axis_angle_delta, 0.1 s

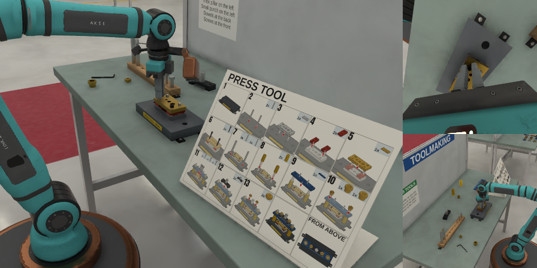R 413 -157 954, 0 0 -100, 94 33 0, 10. Base. Camera -460 -871 1418, 74 47 -48, 54 -84 3

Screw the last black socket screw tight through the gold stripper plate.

position: 0.0 0.0 -0.1; rotation: 0.00 0.00 -1.00 30.0; gripper: 0.0
base: 0.0 0.0 0.0
